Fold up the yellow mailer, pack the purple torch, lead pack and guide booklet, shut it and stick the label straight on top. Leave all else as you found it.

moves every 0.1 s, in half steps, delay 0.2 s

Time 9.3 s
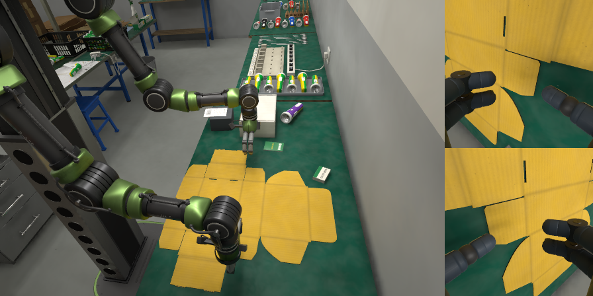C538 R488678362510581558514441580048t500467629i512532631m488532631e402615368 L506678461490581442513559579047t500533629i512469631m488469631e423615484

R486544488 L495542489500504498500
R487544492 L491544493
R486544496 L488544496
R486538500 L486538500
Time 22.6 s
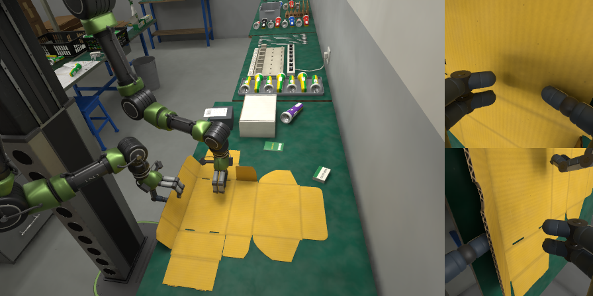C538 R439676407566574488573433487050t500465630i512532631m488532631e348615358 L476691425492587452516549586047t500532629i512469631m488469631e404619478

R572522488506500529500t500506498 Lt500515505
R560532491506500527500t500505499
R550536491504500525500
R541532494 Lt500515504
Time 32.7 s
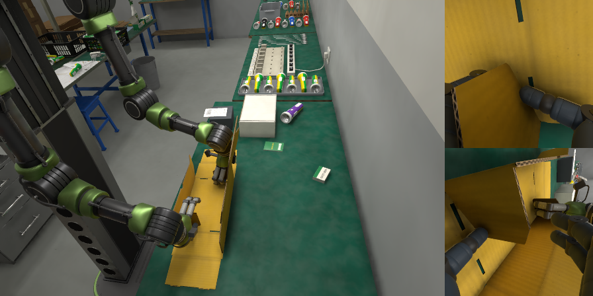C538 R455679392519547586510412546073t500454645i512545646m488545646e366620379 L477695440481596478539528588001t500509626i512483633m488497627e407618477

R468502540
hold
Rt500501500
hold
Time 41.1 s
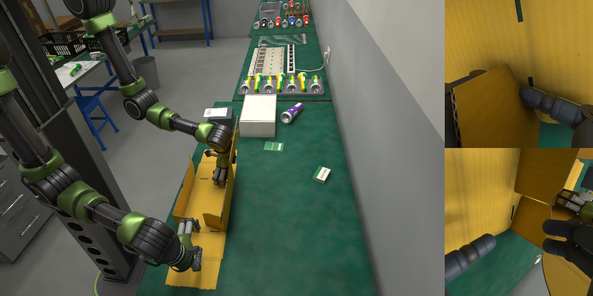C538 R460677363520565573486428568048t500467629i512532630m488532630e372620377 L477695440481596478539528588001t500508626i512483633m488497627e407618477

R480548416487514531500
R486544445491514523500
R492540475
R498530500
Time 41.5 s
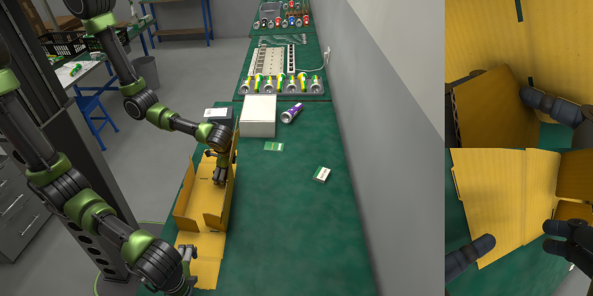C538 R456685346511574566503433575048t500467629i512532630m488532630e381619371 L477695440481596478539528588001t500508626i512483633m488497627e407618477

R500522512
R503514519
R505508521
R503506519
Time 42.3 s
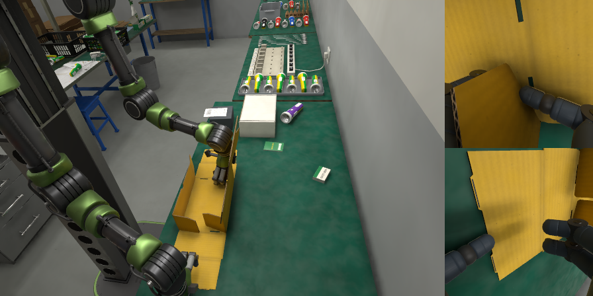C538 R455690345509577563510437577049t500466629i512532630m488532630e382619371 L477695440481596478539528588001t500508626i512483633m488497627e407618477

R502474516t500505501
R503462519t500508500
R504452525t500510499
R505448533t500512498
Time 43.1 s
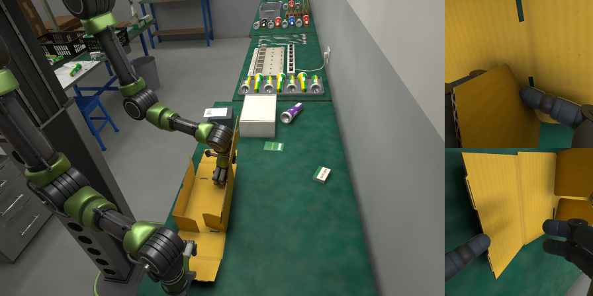C538 R455679348509578561511438578053t500462630i512532630m488532630e379620373 L477695440481596478539528588001t500509626i512483633m488497627e407618477

R506488541t500504502 L499518494
R505498523t500498503
Rt500494504
Rt500491505
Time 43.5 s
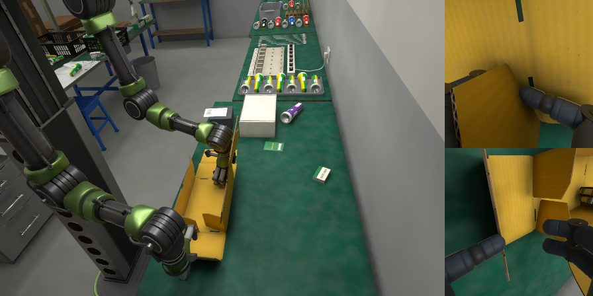C538 R456673356509578562510437577036t500478626i512532630m488532630e377620375 L477695440481596478539528588001t500508626i512483633m488497627e407618477

Rt500489505
Rt500487505
R501508504t500486505
Rt500486505
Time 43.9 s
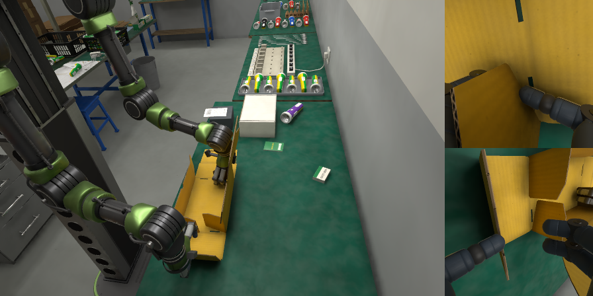C538 R457672357509577563510437577038t500476627i512532630m488532630e377620375 L477695440481596478539528588001t500508626i512483633m488497627e407618477

Rt500487505
Rt500488505
Rt500489505
Rt500490505
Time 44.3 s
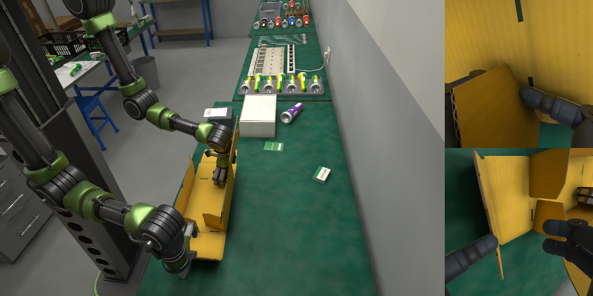C538 R456672356509578562510437577045t500469628i512532630m488532630e377620375 L477695440481596478539528588001t500508626i512483633m488497627e407618477

hold
hold
hold
Rt500493504
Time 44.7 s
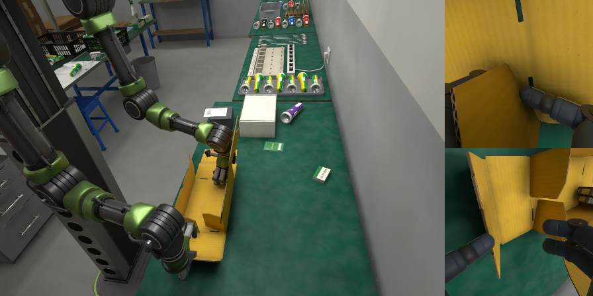C538 R456671356509578562510438578049t500466629i512532630m488532630e377620374 L477695440481596478539528588001t500508626i512483633m488497627e407618477

R502512500510498499500t500484513i500508510m500508510
R499508478516498498500t500478518i500516516m500516516
R496514457529498498500t500474516i500522514m500522514
R494536447541498496500t500476507i500520506m500520506
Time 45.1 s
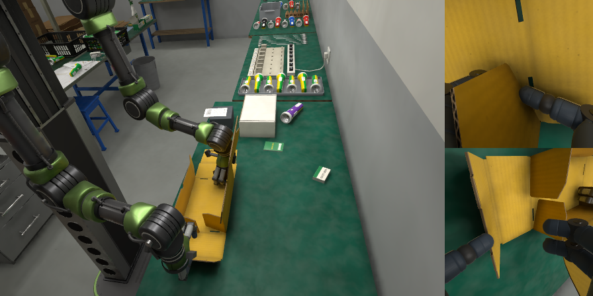C538 R456671355509578561510438578053t500464632i512534633m488534633e377620374 L477695440481596478539528588001t500508626i512483633m488497627e407618477

R493546436550500493500t500483501i500525502m500525502
R493556434552500491500t500490500i500516501m500516501
R494560447550500493500t500494499i500512499m500512499
R495556465545500494500
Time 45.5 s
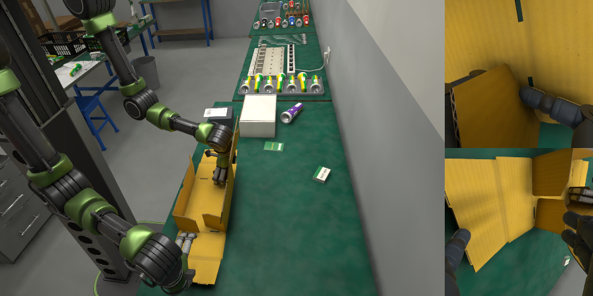C538 R456674348510567574509425566115t500430647i512562647m488562647e383619369 L477695440481596478539528588001t500508626i512483633m488497627e407618477

R497552493539500494500
R501542522535500495500t500484494i500501500m500501500
R505530551531500496500t500476490
R506514570529500498500t500467487
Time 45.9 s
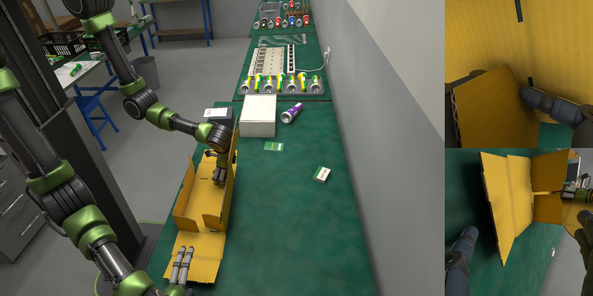C538 R455679339512548587506412547113t500443652i512574646m488574646e391616357 L477695440481596478540528588001t500508626i512483633m488497627e408618477

R507506580527500498500t500462485
R506504582527498498500t500459483
R506504582527498498500t500459482
R507498578526498500500t500460480
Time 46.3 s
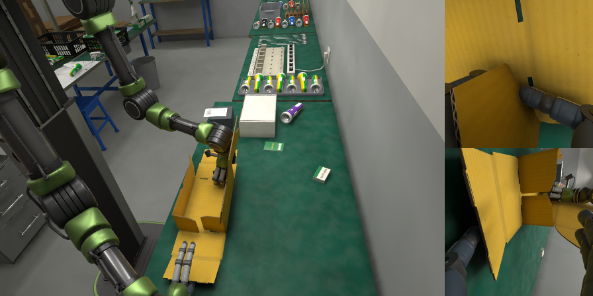C538 R456680345513536592504407536113t500444651i512574646m488574646e392616358 L477695440481596478539528588001t500508626i512483633m488497627e407618477

R505496578526500500500t500460479
R507494580526500500500t500462479
R505494578527500498500
R504490569529500498500t500472482
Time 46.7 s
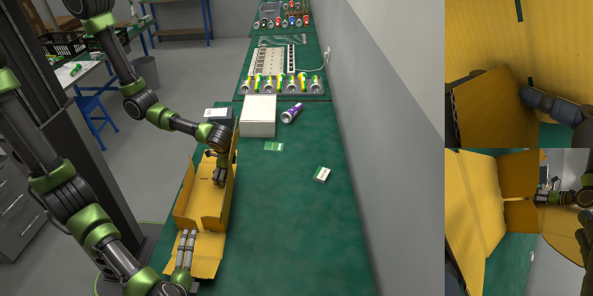C538 R457676355513527596503404526126t500429646i512574647m488574646e390617361 L477695440481596478540528588001t500508626i512483633m488497627e407618477

R503486561531498498500t500477484
R502482553531498498500t500483487
R501476549529498498500t500489492
R503470549524500499500t500496497
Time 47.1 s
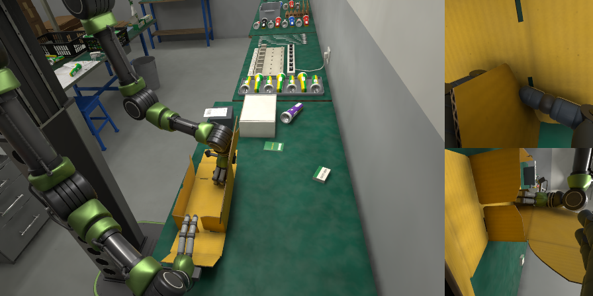C538 R458672364514518597501402518126t500411639i512574647m488574647e388618364 L477695440481596478539528588001t500508626i512483633m488497627e407618477

R503466549518500499500t500504503
R505464547t500511508
R506468545t500514510
R506474541t500515509
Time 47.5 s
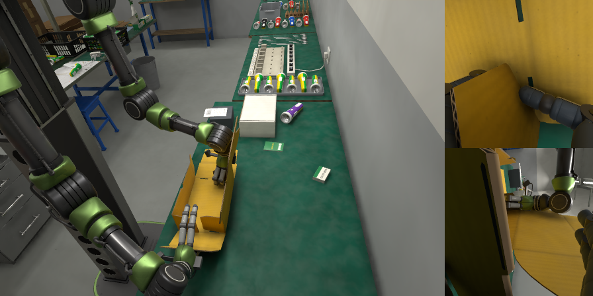C538 R459667371514507599501400507126t500402632i512574647m488574647e386619367 L477695440481596478539528588001t500508626i512483633m488497627e407618477

R505482535t500517509
R503490523t500516508
Rt500515507
Rt500512505
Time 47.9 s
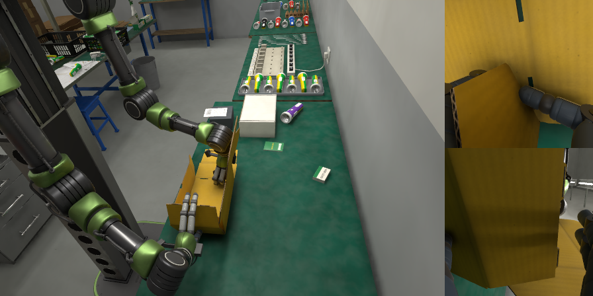C538 R459662378514505599500400505126t500415641i512574647m488574647e383619370 L477695440481596478539528588001t500508626i512483633m488497627e407618477

Rt500509504
R502500500502500500500
hold
hold
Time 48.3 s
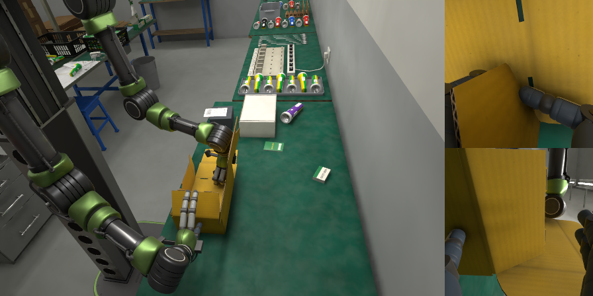C538 R460662379514505599500400505126t500427646i512574647m488574647e383619370 L477695440481596479540528588001t500508626i512483633m488497627e407618477

R495512495514502498500t500504500i500496500m500496500
R489524492527504496500t500510499i500488500m500488500
R489538492t500509499i500488500m500488500
R494544497512502498500t500509499i500489500m500489500
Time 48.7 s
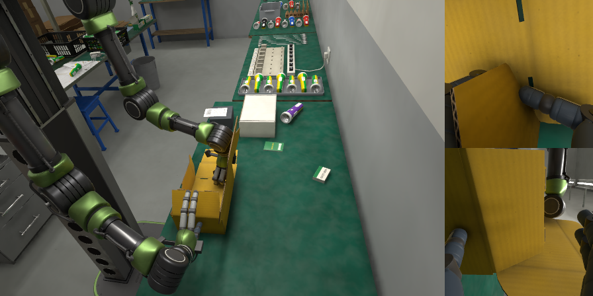C538 R459662379514503599500400503126t500428647i512573647m488573647e383619370 L477695440481596478540528588001t500508626i512483633m488497627e407618477

R499542508494502501500t500510500i500489500m500489500
R502538516477500505500t500510500i500489500m500489500
R503528523465500505500t500510500i500489500m500489500
R504520527459500506500t500510499i500489498m500489498
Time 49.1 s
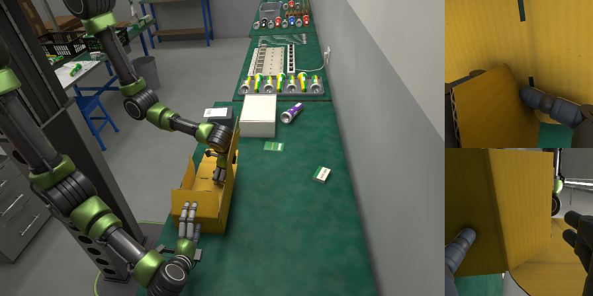C538 R458668378515494599499400494100t500441646i512558647m488558647e385619368 L477695440480596479540528588001t500508626i512483633m488497627e407618477

R504512527459500506500t500510496i500490496m500490496
R504510527456500508500t500508500i500494500m500494500
R506508527452500507500t500521498i500485498m500485498
R506510527448500509500t500527495i500480496m500480496
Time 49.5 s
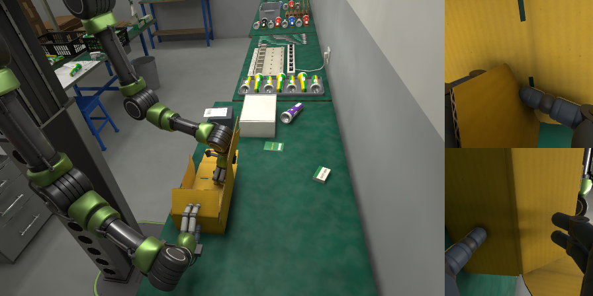C538 R458672381515515598502401515073t500454645i512543645m488543645e381620372 L477695440480596479540528588001t500508626i512483633m488497627e407618477

R506510529446500508500t500518496i500487496m500487496
R508512529449500507500t500507498i500498498m500497498
R506512527453500505500t500499499i500504499m500504499
R506514525459500504500t500494500i500508500m500508500
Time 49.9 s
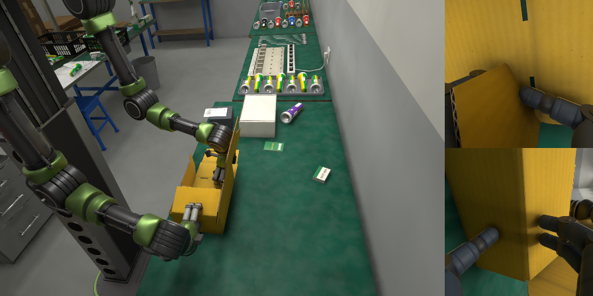C538 R459674384514543589507410542043t500469642i512528642m488529642e375620376 L477695440480596478539528588001t500508626i512483633m488497627e407618477

R507518521465500505500t500493501
R506518517467500505500
R504518513469500506500t500496501i500502500m500502500
R503516510471500504500t500497500i500502500m500502500
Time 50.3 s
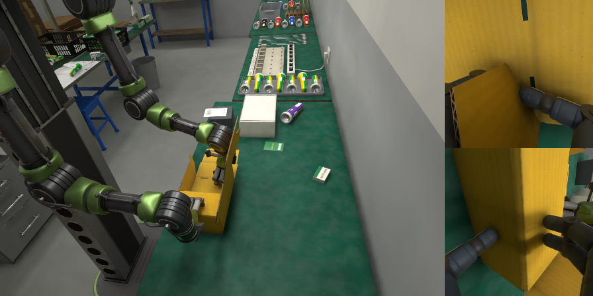C538 R459676387512564576509423564053t500465641i512535641m488535641e372620377 L477695440480596478539528588001t500508626i512483633m488497627e407618477

R503516508473500504500t500497500
R501516506473500504500i500501501m500502501
R501516504475500504500t500498501i500501501
R501514504479500503500
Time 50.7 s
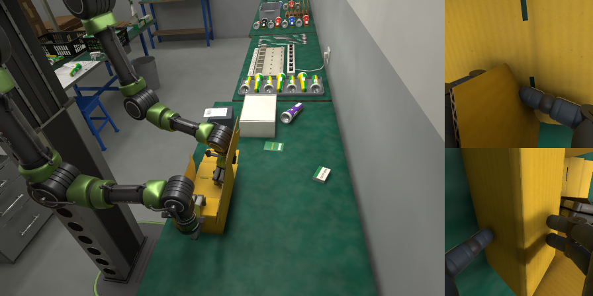C538 R460679389510576564511435575060t500461642i512538641m488538641e371620377 L477695440480596478539528588001t500508626i512483633m488497627e407618477

R504512503
Rt500499499i500502501m500501501
Rm500502501
R502502498i500501501
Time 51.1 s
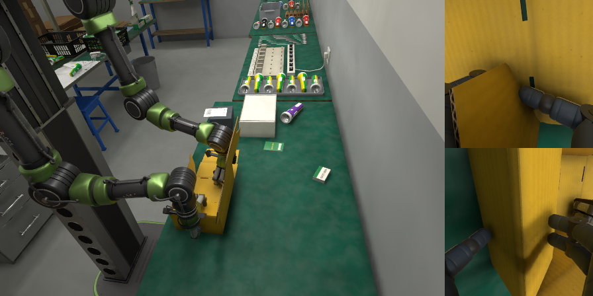C538 R460681389508583555512444582064t500459643i512540642m488540642e371620377 L477695440480596479540528588001t500508626i512483633m488497627e408618477

Ri500500501
hold
hold
R502508500492500501500t500505493m500499500
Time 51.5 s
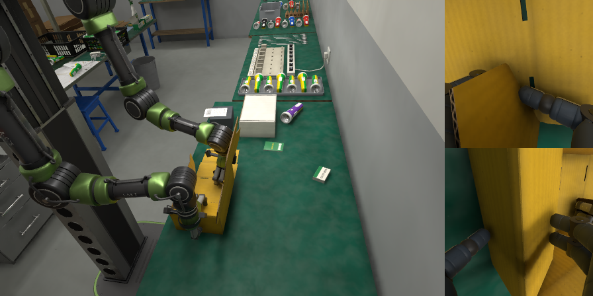C538 R460681389508583554512445583067t500458642i512542643m488542643e372620377 L477695440480596479540528588001t500508626i512483633m488497627e408618477

R502514502486500502500
R501520504481500503500t500504493
R501522504481500503500t500504493
R502522502481500503500t500505495
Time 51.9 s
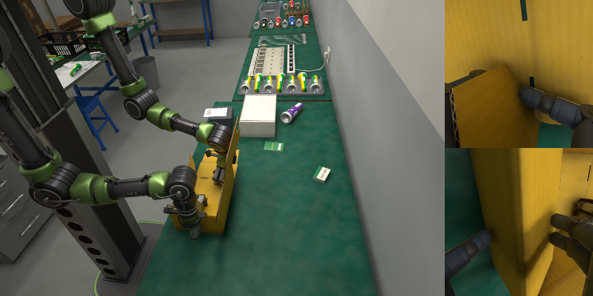C538 R460682389508585552512448584063t500462637i512542643m488542643e372620377 L477695440480596479540528588001t500508626i512483633m488497627e408618477

R502522500481500503500t500505497
R500518498479500503500t500505499
R501516496479500503500
R499512494477500503500t500506500
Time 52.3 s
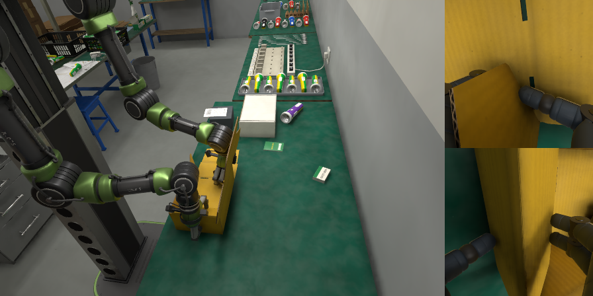C538 R460685390507590543513457589057t500468630i512543643m488542643e373620377 L477695440480596479540528588001t500508626i512483633m488497627e408618477

R501510492477500503500t500501500i500498500
R499510492479500503500t500507496i500490499m500490499
R501508490483500504500t500514492i500481497m500482497
R499506490t500518489i500476495m500477495
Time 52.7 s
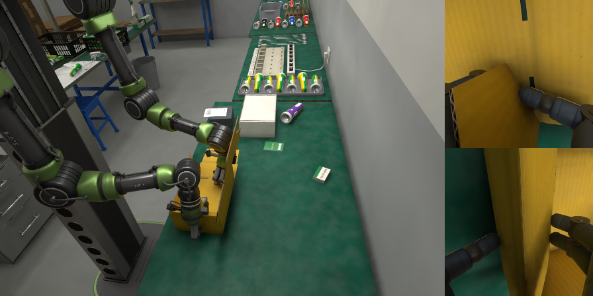C538 R460687389505595531514468594052t500473630i512542643m488542643e374620377 L477695440480596479540528588001t500508626i512483633m488497627e408618477

R500504488498500502500t500513492i500482496m500483496
R500502488504502499500t500512494i500487492m500488492
R500500486508502499500t500509497
R498498486508500497500i500493493m500494493
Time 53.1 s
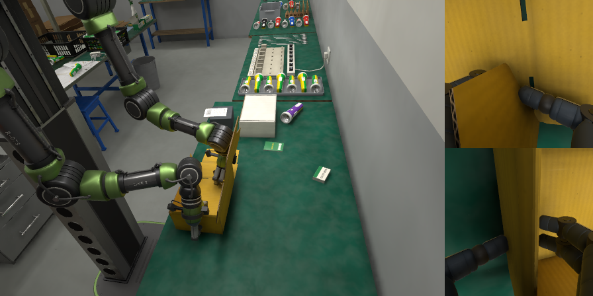C538 R459689387504597525514475596026t500484623i512527641m488527641e375620378 L477695440480596478539528587001t500508626i512483633m488497627e408618477

R498498486508500497500t500512498i500489487m500490488
R498500488508500499500i500488487m500489488
R499500490t500514497i500484489m500485490
Rt500513495i500486492m500487493
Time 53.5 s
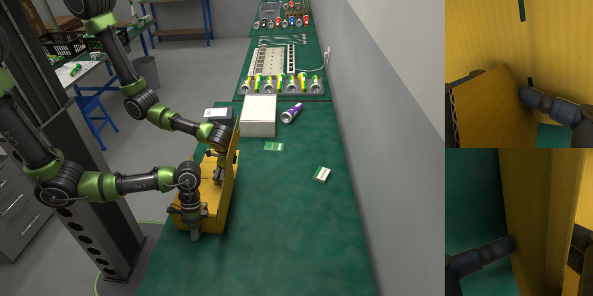C538 R459689385505596529514471594015t500490622i512523635m488522634e374620377 L477695440480595478539528587000t500507625i512483633m488496627e408618477

Ri500488494m500489495
Rt500512494i500488495m500489496
R502496502502498498500
R502498502t500512493
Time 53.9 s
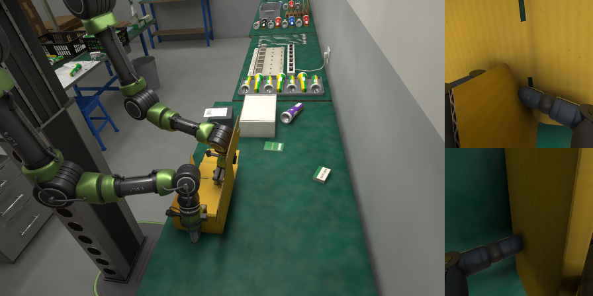C538 R459689384505595531515469594005t500496623i512519630m488518630e374620377 L477695440480595478539528587000t500507625i512483633m488497627e407618477

R502498502t500512492
hold
Rt500512490
R499502506502502500500t500510492i500491495m500492496 Lt500497499i500508497m500501500
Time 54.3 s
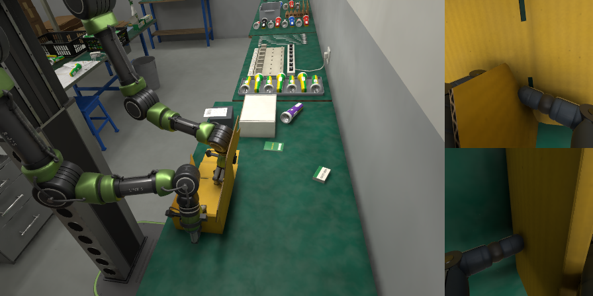C538 R459689384505595531514468594004t500497624i512518631m488518631e373620377 L477695440480595478539528587000t500507625i512483633m488497627e408618477

R493508509504506501500t500509493i500493496m500494497 Lt500501500i500501500m500501500
R488512510506506499500t500508494i500494497m500495498 Lt500502500i500499500m500498500
R492512511506504499500t500507495i500495498m500496499 Lt500503501i500498500m500497500
R497508508506502499500i500496498m500496499 Lt500504502i500497500m500495501
R501506506i500496499m500497499 Lt500509503i500494499m500488501
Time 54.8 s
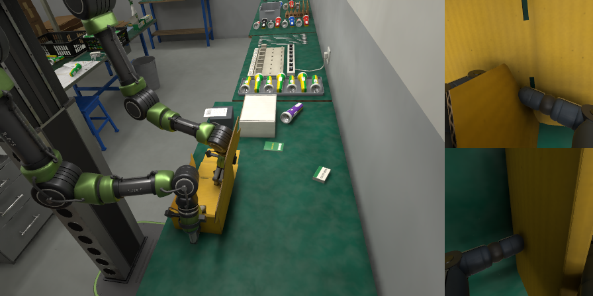C538 R458690384506594533517467593004t500497623i512519631m488518631e372620377 L477696440480596478540528587002t500508624i512481633m488497627e408618477

R501512506t500506495 Lt500513505i500495498m500488502
R501518506504500499500t500506496i500497499 Lt500516506m500490502
R501524506m500497499 Lt500517508i500499498m500494502
R501528508t500505498 Lt500518509
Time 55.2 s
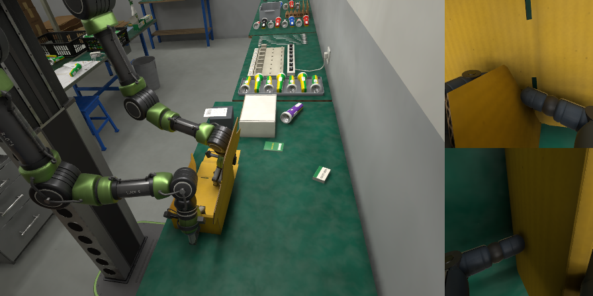C538 R457691384507593535517464592004t500497622i512519632m488519632e372620377 L477696439480595478540528587013t500511623i512476632m488486628e408618477

R501534508t500501504i500493496m500494496 Lt500519510
R499540508 Lt500521510i500501499
R499542508 Lt500522510i500501500
R499544506 Lt500511507i500504500
